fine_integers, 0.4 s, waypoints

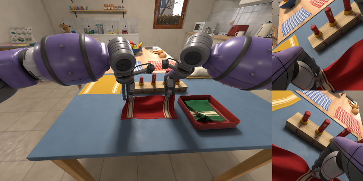R 578 -170 69, -15 0 -99, 99 -2 -15, 0, tips 14 39 125, 20 51 126, 4 50 125, -12 47 122. L 566 6 59, -17 0 -99, -99 2 17, 0, tips 17 -43 122, 21 -58 125, 5 -57 124, -13 -53 122. Base. Camera 235 -4 336, 82 -4 -57, -5 -100 0
57770,-17042,6939,-21622,-21199,1638,0,1436,3929,12480,2032,5085,12576,407,4957,12473,-1235,4674,12152,56596,599,5916,21125,-21595,-1807,0,1720,-4289,12186,2128,-5755,12512,463,-5702,12436,-1270,-5336,12202,0,0,0

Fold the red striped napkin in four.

59848,-17062,4560,-21551,-21123,1771,0,1772,6167,11535,1949,3641,11968,401,4533,12283,-1236,4667,12153,58221,630,4115,21080,-21548,-1900,0,1703,-5458,11702,2046,-4712,12105,403,-5357,12310,-1271,-5330,12203,3,-10,0
